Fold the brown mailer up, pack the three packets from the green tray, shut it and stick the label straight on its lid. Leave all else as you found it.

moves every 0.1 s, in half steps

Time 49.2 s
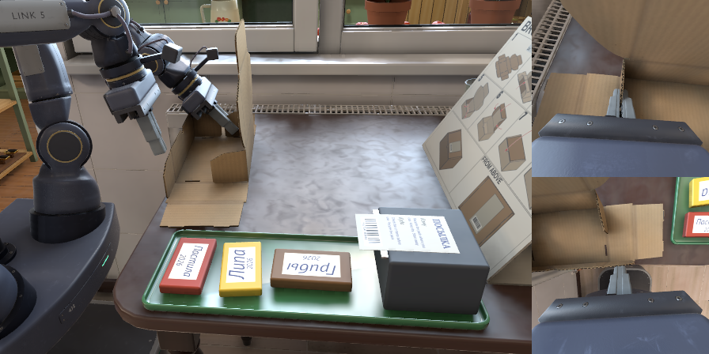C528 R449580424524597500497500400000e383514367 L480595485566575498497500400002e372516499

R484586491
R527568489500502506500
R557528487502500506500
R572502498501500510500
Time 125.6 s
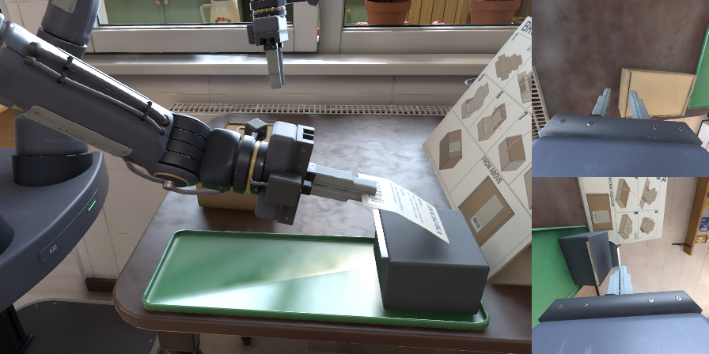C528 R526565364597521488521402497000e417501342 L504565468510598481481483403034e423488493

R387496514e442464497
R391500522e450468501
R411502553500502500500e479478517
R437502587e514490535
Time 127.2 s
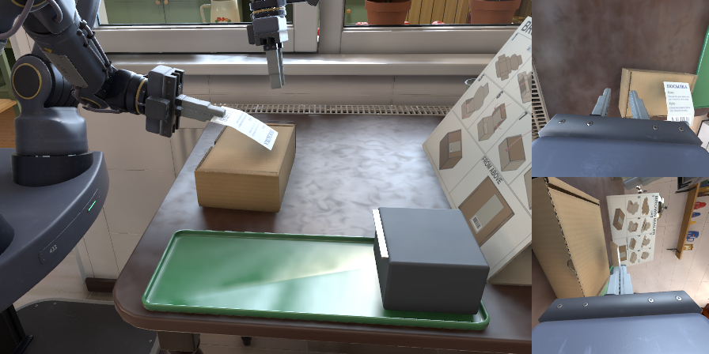C528 R479566432596521480521402496000e428501386 L504565468510598481481483403034e423488493

hold
hold
hold
hold
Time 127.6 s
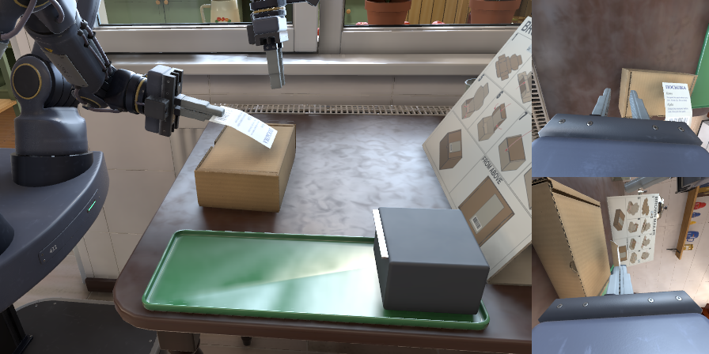C528 R479566433596521481521402496000e428501387 L504565468510598481481483403034e423488493

hold
R500498496
hold
hold
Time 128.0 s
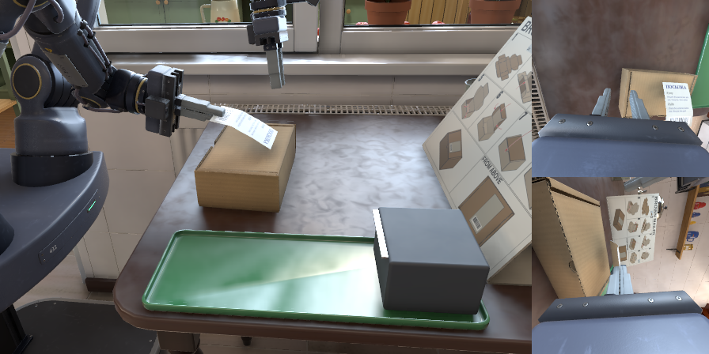C528 R479566432596521481521402496000e428500386 L504565468510598481481483403034e423488493

hold
R498512500 L494502462504500498500
R498526500 L492506423510500499500
R498532498 L492508399512500497500
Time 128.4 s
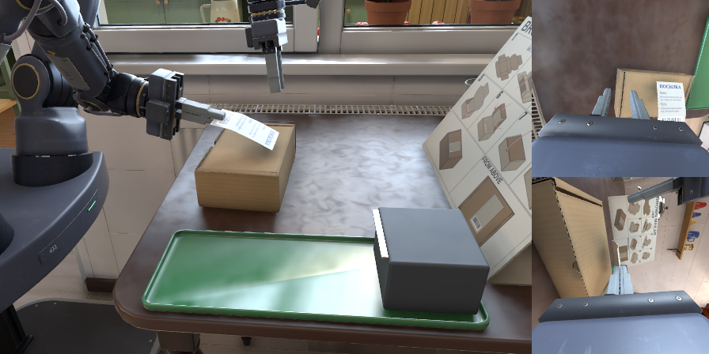C528 R479568432596521481521402496000e429502388 L503566461511598483481486403034e424488490

R496532498 L493508403512500497500
R496532500 L491508403512500497500
R498532500 L493508405512500497500
R498530500 L493508403510500499500e516508431
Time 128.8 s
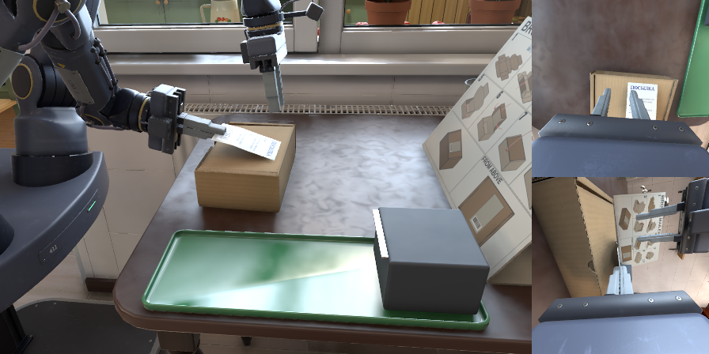C528 R479575432596521481521402496000e432506391 L502568442513599492481495402034e427489479

R498528500 L493512409510502499500
R498518498 L498538438508502498500
L502562470
R498500500 L503560490
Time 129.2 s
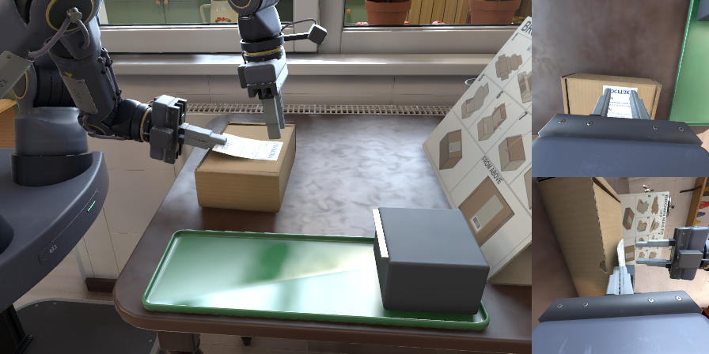C528 R479579432596521481521402496000e434508393 L502575428513599498480500402034e431491468

L500536498
L498524500
R498498500500500500513 L498520500
R498494500 L498512500
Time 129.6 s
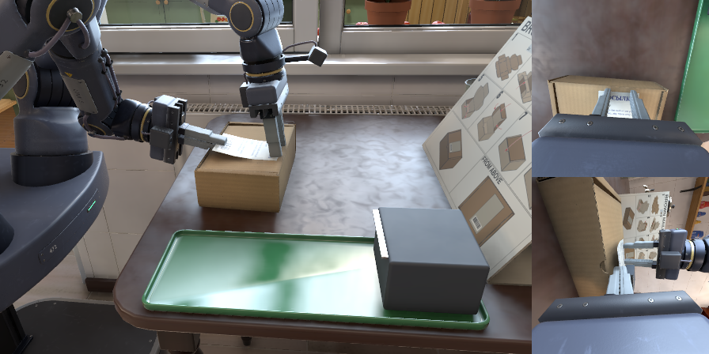C528 R479579432596521481521402496000e434508393 L502581428513599497480500402034e432493467

R498488500
Re501500490
R494494500
R478496505502500504500
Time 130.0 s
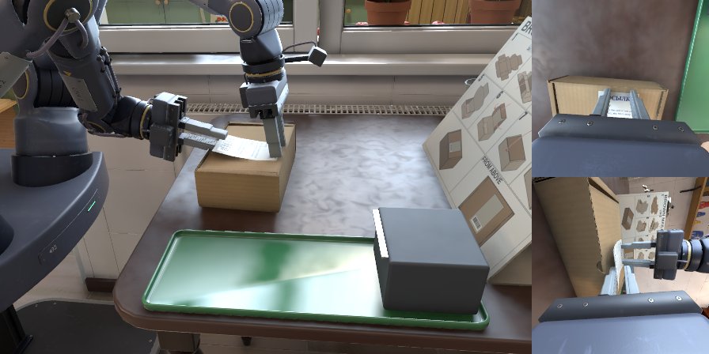C528 R479578432596521481521402496014e434508392 L502581428513599497480500402034e432493467

R460496508502500506500
R449496509502500508500
R452500507501500510500
R470512504501500510500
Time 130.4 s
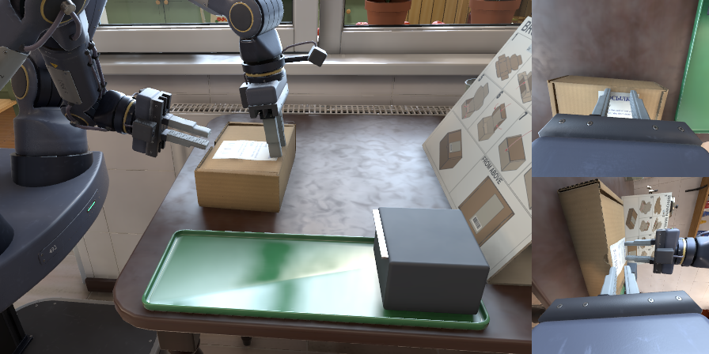C528 R470578434594527481526404495014e432506393 L502581428514599497480500402034e432493467

R488528503502500508500
R496538502502500506500
R498540500502500506500e522526507
R502534498502500506500
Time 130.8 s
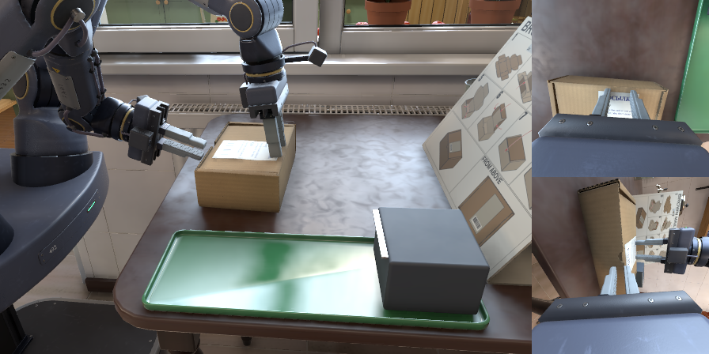C528 R468584434593532482531405494014e434509395 L502581428513599497480500402034e432493467

R508528496502500506500 L496508500
R506514498 L484508503
L468508506
L453510509
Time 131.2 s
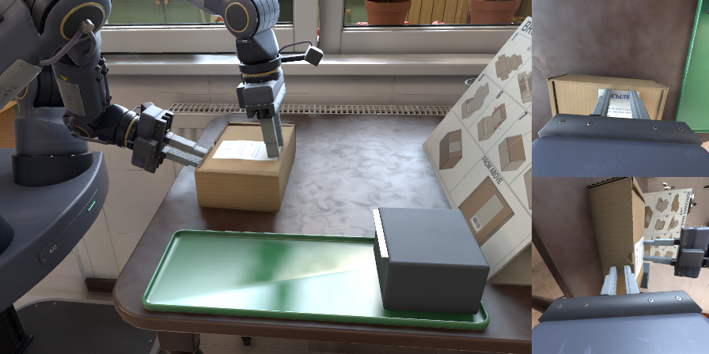C528 R469588434592534482534406493013e436511395 L500581428515599497480500402034e431492468

L449510509
L447510509
L449510509
L449510511
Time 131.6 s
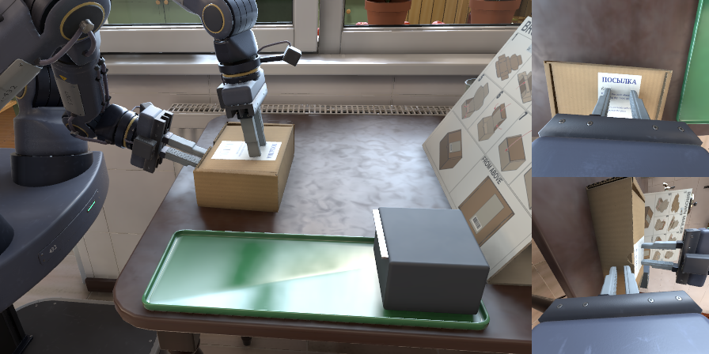C528 R469588434592535482534406493013e436511395 L492582430515599497480500402034e425488471

R504500498 L449510511
L449510511
L451510509
L449510509
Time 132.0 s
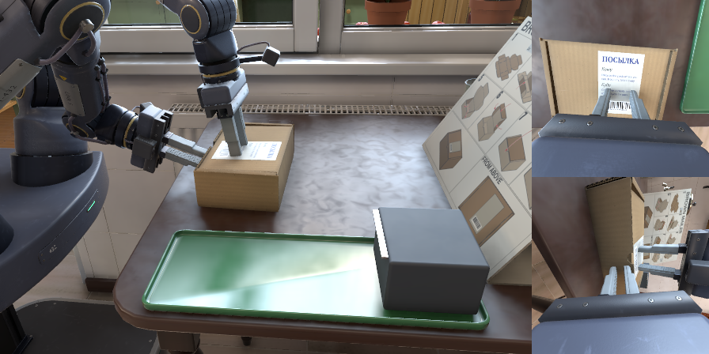C528 R469588434592534482534406493014e436511395 L484582432515599497480500402034e420485474

L451510509
L468510506
hold
hold
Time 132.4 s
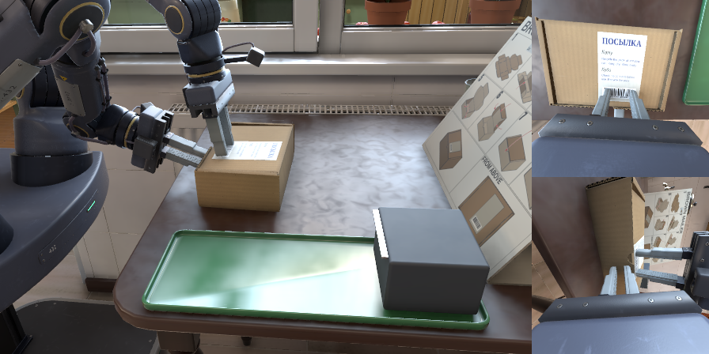C528 R469588434592535482534406493013e436511395 L478582433515599497480500402034e417484476

hold
R495460488500500500510 L492466502
R489420475500500500526 L494428508500500502508
R494398462e449428417 L510414531
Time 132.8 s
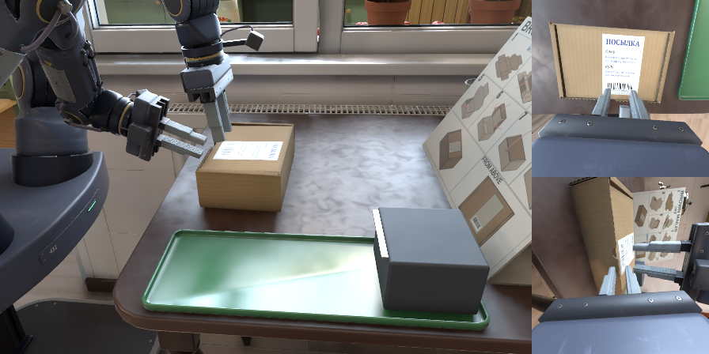C528 R468578431592534482534406493024e432505390 L478573434514599497480500402034e414483478

R507406448500500500536e447438405 L525438561500500500517
R518414435e440444396 L537458584
R518420425500500500514e426448394 L541462592502500500510
R507428418 L539464592
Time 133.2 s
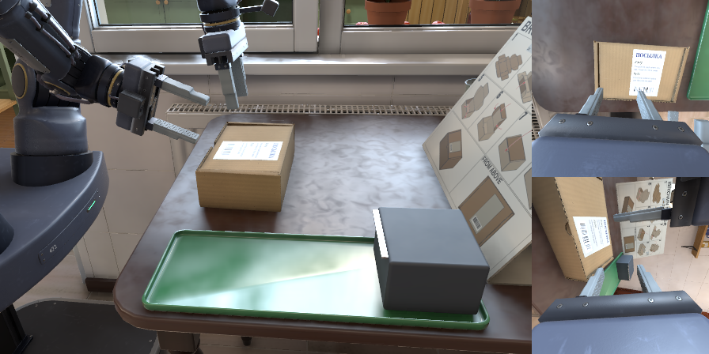C528 R472561418592535482534406493060e419493369 L486564451514599497480500402061e411482486

R497438418 L539464592500500500509
R491460443 L539464594
L537468588
L525480557
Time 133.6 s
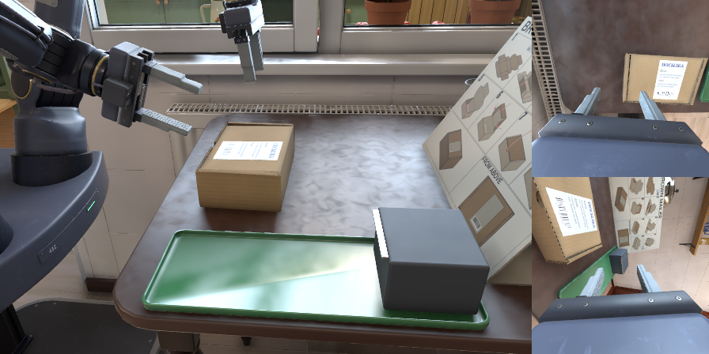C528 R471555408592535482534406493060e405487357 L493558469513599497480500402070e412483491

hold
L498498500
hold
hold
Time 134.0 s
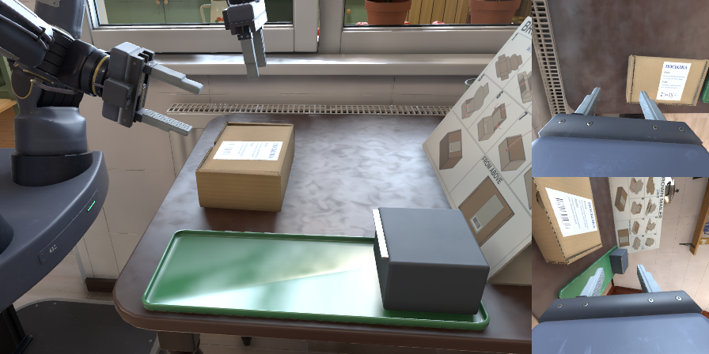C528 R471555408592535482534406493060e405487357 L494557470513599497480500402070e412483492

hold
hold
hold
hold
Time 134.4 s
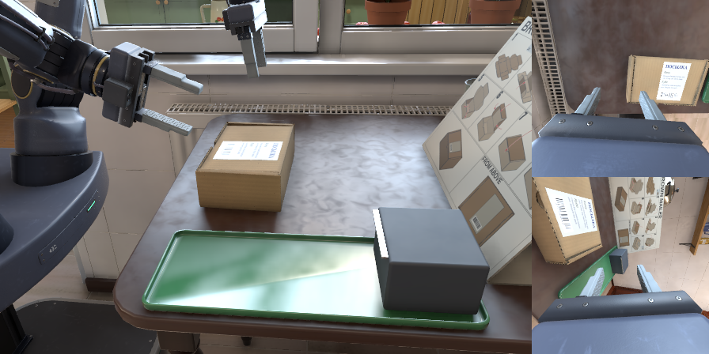C528 R471555408592535482534406493060e405487357 L494557470513599497480500402070e412483492

hold
hold
hold
hold
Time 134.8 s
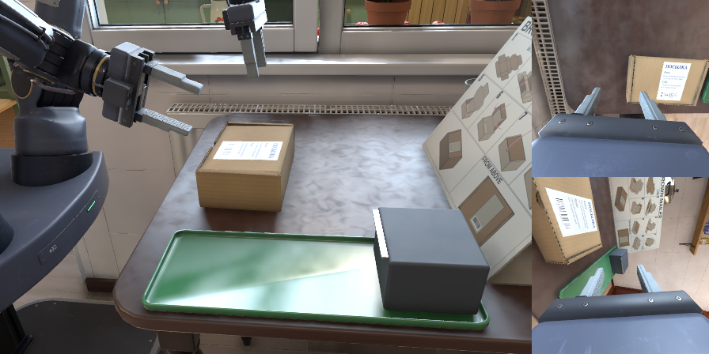C528 R471555408592535482534406493060e405487357 L494557470513599497480500402070e412483492

done
